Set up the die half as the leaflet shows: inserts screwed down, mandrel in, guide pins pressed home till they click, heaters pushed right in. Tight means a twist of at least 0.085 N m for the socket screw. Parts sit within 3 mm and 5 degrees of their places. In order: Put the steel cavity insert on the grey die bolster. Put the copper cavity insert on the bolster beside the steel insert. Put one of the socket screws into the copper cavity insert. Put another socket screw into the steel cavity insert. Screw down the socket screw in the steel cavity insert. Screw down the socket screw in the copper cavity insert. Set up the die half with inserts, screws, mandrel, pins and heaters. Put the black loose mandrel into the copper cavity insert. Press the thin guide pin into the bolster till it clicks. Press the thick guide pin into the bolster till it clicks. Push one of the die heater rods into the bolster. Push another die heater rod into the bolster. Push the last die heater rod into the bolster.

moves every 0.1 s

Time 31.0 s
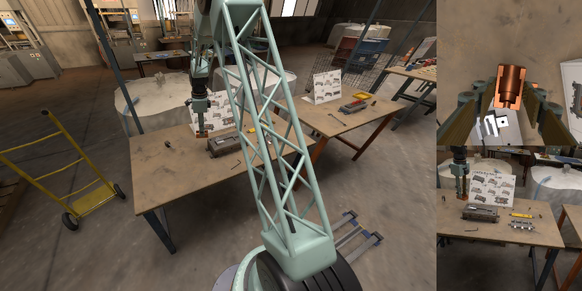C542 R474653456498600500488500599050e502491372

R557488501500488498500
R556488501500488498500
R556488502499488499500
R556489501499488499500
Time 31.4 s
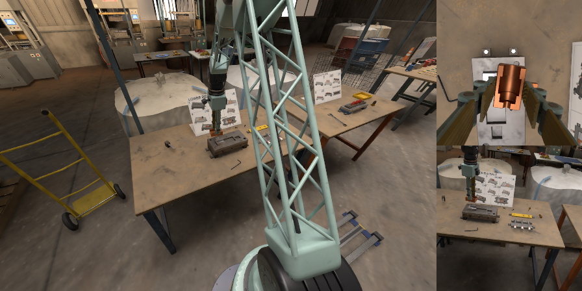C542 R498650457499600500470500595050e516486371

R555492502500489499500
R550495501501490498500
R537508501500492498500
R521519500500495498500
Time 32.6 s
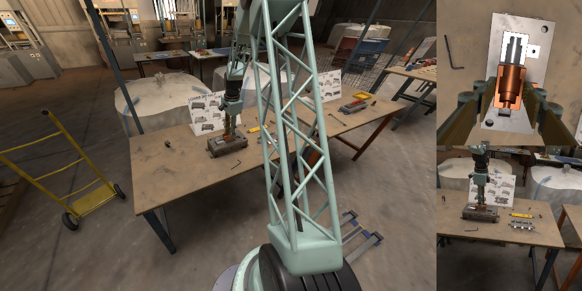C542 R518659457500600500457500590050e527489376

R500508500
R500509499
R500510499
R500510500
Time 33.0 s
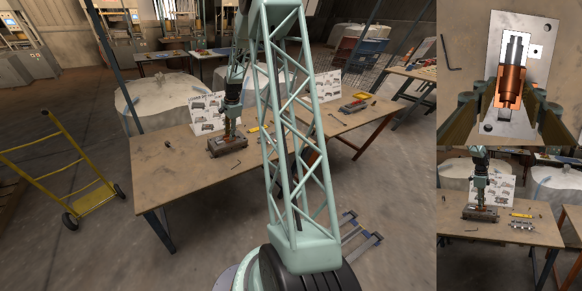C542 R518664457500600500457500590050e527491378

R500509500
R500507500
hold
hold
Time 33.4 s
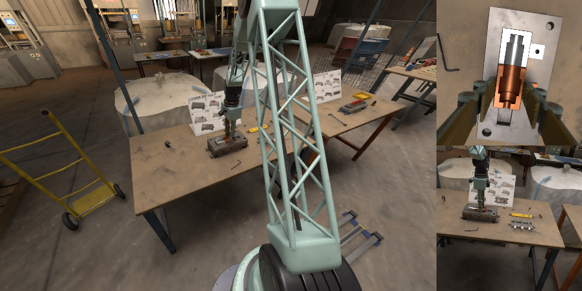C542 R518667457500600500457500590050e527493380

R500500500500500501513
hold
hold
R500501499500500500500
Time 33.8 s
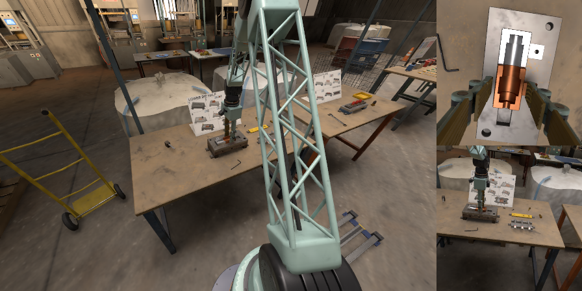C542 R518667457499600500457500590063e527493380

hold
hold
hold
hold
R500489501500502500500
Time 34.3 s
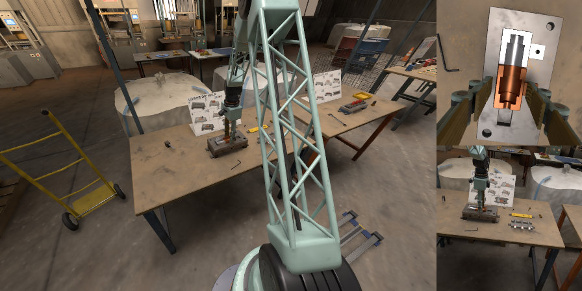C542 R518667457500600500457500590063e527493380

R501479503500505500461
R503479509500515500500
R504490517499526500500
R504499522499533500500
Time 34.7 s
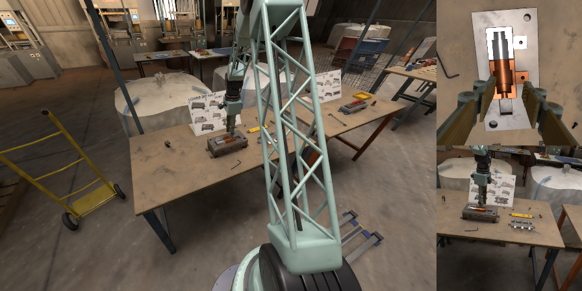C542 R519660462500600500483500598043e528491378

R505501522500535500500
R505502522500535500500
R505502522500535500500
R504503523501535500500
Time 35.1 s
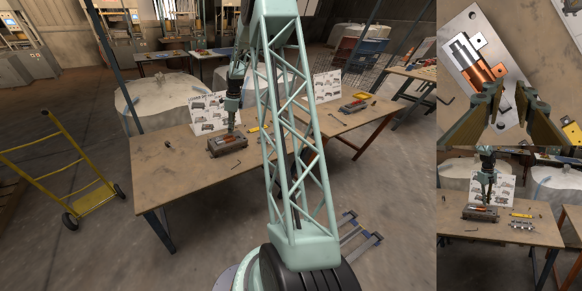C542 R521661471499600499534501594024e530497384

R504502522501535499500
R505502522501535499500
R505503522501535500500
R505501522501535500500
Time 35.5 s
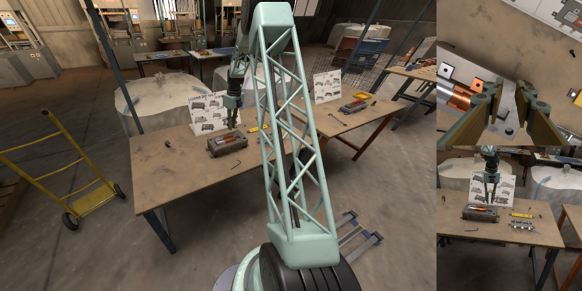C542 R523661481500600499576501565024e530503389

R504502522501535500500
R504503523501535500500
R505502522501535500500
R505503522501535499500
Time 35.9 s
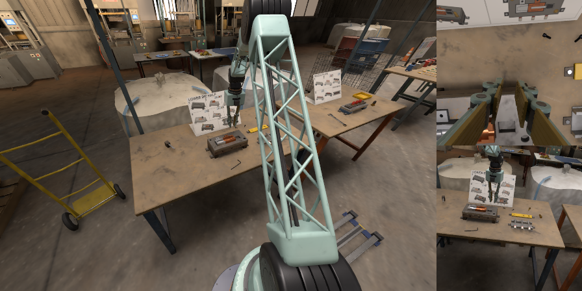C542 R524662490499600499598501518024e532509394

R505502522501535499500
R505502522501535500500
R505502523501535500500
R504503522501535500500
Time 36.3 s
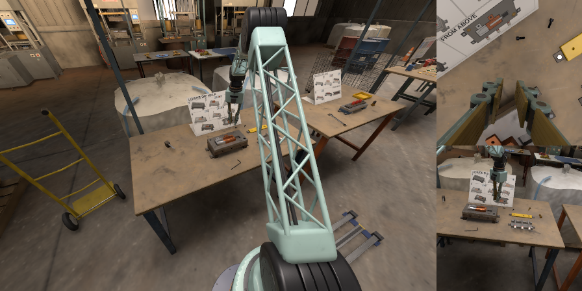C542 R526663499500600499595500467024e533517399

R504503522501535500500
R505502522502535499500
R505502522501535499500
R504502522501535500500
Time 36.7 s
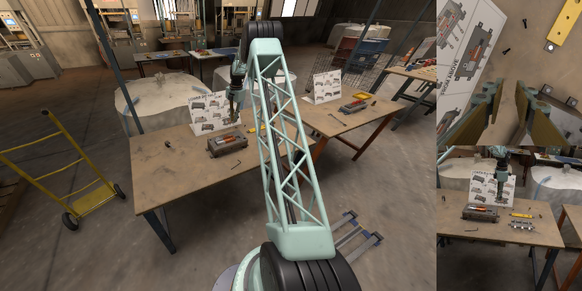C542 R528663509500600499565499424024e534525404

R505504522501535500500
R505505522501534500500
R505508521502533500500
R504519517501527500500
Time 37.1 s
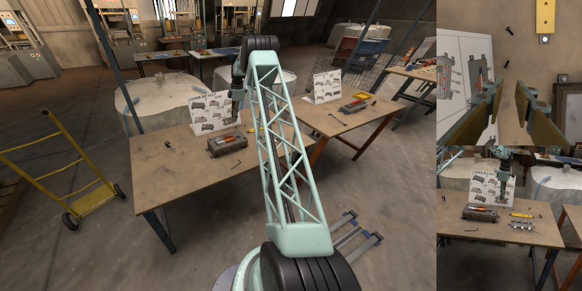C542 R530666517500600499522499402024e535535409

R502528512501519500500
R501534507501511499500
R501533503502505499500
R500528501502501500500
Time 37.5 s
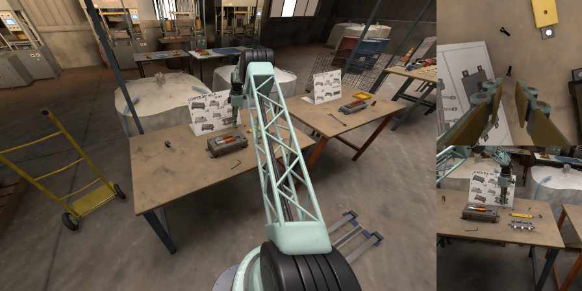C542 R531680520500600499507499400024e535546413

R500520500
R500511500
hold
hold
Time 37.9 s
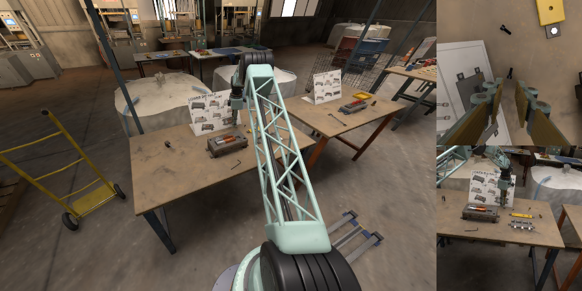C542 R531684520500600500508500400024e535548414

hold
R500503500500498500494
R501508501500497500500
R501510501
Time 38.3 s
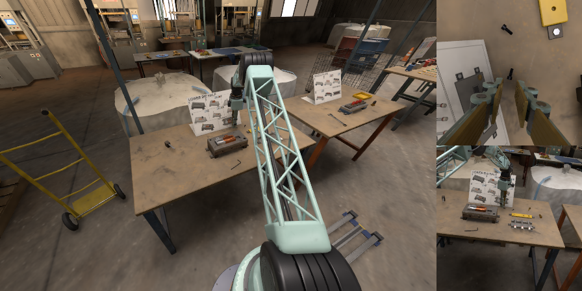C542 R531686520500600500510500401020e535549414

R501509500
R500507500
R500507500
R500506500
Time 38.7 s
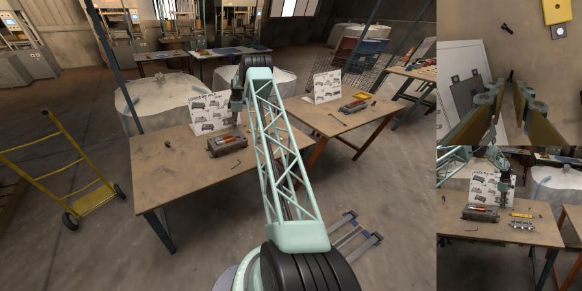C542 R531689520500600500510500401018e535551415

R500503500
hold
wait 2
R500500500500500500482
hold
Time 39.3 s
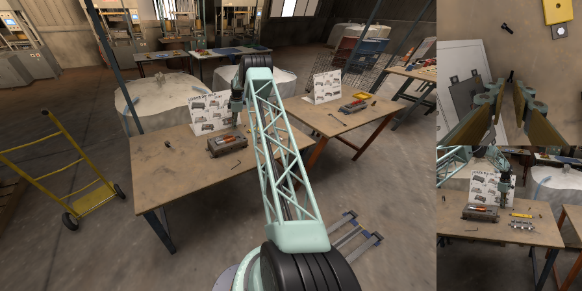C542 R531689520500600500510500401013e535551415

hold
hold
hold
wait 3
R500489500500499500500
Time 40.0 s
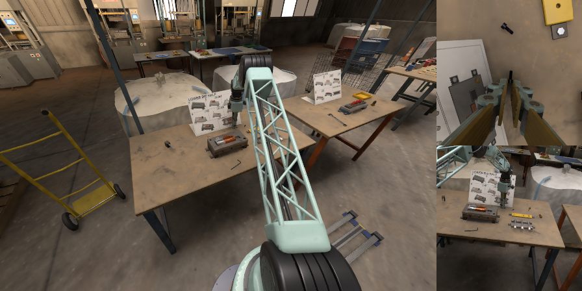C542 R531689520500600500510500401008e535551415

R500476498499497499500
R498465493496490495500
R495466487492481492500
R493477482488473488500
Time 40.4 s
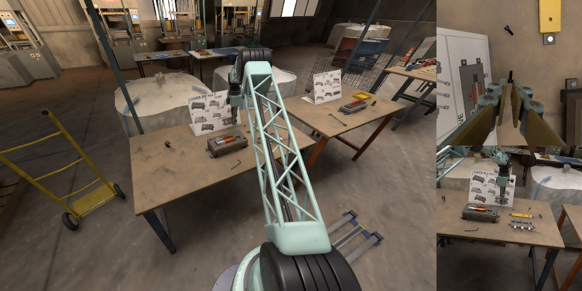C542 R530676517507600495529493405008e533545413

R493487480486470486500
R492494480485469486500
R492494479484468486500
R492493479484468486500
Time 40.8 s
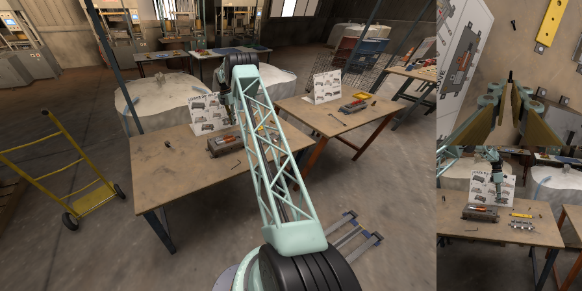C542 R527672508528595485565469431008e521548413

R492493479483469486500
R492493479482470486500
R493493480481469486500
R492492480481470487500
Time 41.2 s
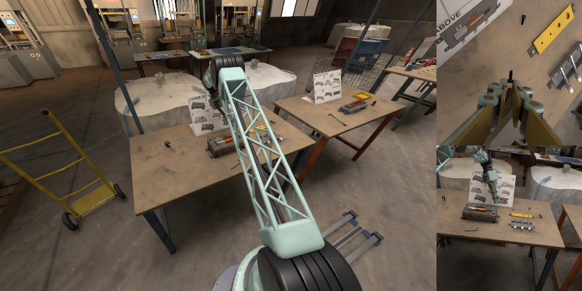C542 R524669500552584481580445475008e507550411

R492492479481470487500
R492493480481471487500
R492492480480471486500
R492492480479472486500
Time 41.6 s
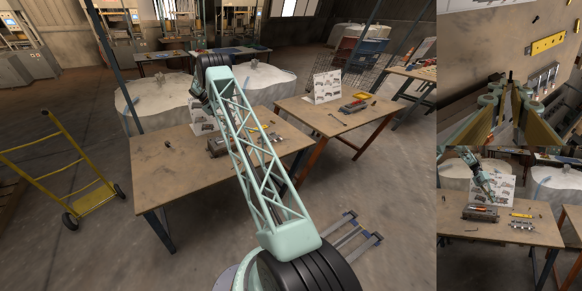C542 R521666491572568487569432524008e494548407

R492492479479472486500
R492493480479472486500
R491492480478473485500
R491492480478474485500
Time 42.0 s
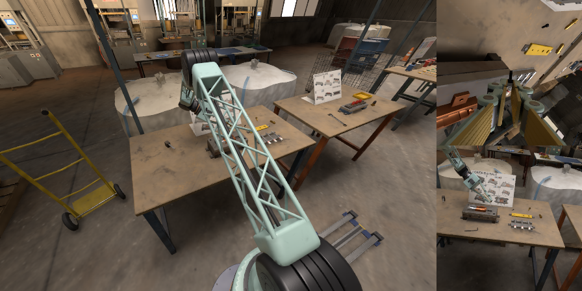C542 R518663483586551502537435567008e482543400

R491492480478475484500
R491493480479476484500
R491493480478476483500
R492492479478476482500
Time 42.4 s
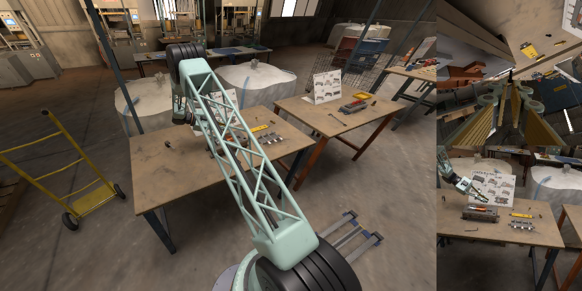C542 R514659475592534522494456590008e472538393

R491492479479477482500
R491492480480478481500
R491493481481480481500
R493501484484484484500
